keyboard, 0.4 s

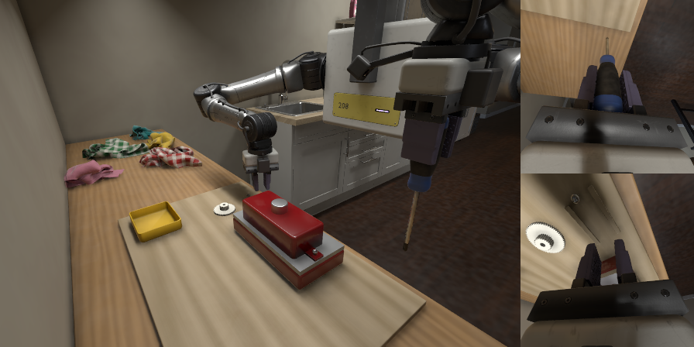R -9 343 711, 0 100 0, 98 1 22, 22. L 206 110 317, 0 100 0, 82 0 57, 29. Base. Camera 427, -1 40 92, 100 3 0

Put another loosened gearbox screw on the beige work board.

R> d42 r14 s53 e25 L> x28
